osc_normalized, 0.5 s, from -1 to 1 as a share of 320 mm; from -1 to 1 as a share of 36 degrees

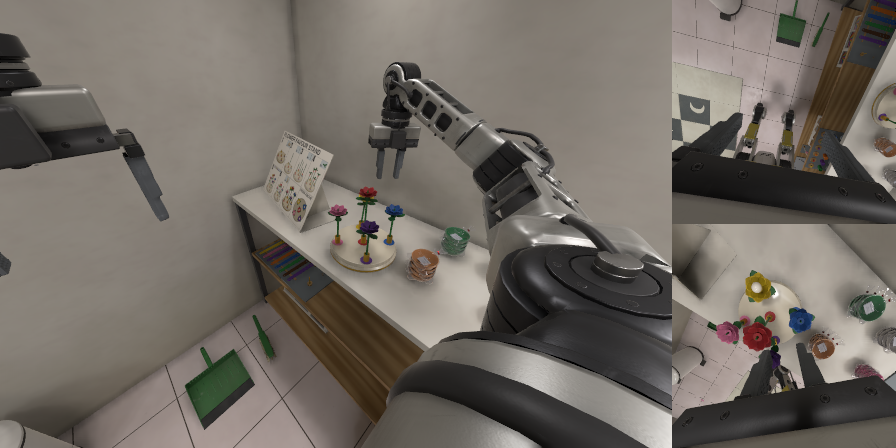R 405 -557 273, 0 1 -100, -66 -75 -1, 34. L 405 -14 370, 0 0 -100, 0 -100 0, 110. Base. Head -45 35. Camera 103 -62 503, 58 -58 -57, -71 -71 0

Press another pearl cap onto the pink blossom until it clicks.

[0.000, 0.000, 0.000, 0.000, 0.000, 0.000, 0.37, 0.000, 0.000, 0.000, 0.000, 0.000, 0.000, -1.00, -0.387, 0.000, 0.003, 0.000, 0.000]
